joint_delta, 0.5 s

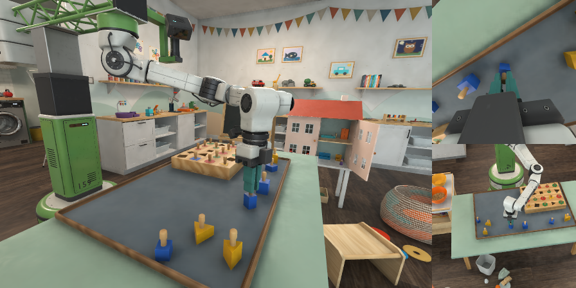R joints -29 75 88 67 -75 -86 -19, 901 -87 812, 0 1 -100, -33 -94 -1, 13. Torso joints 365. Base. Camera 1018 -572 1050, -41 88 -24, 90 43 3

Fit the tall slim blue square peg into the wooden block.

R495518485517491475492487 B500500500
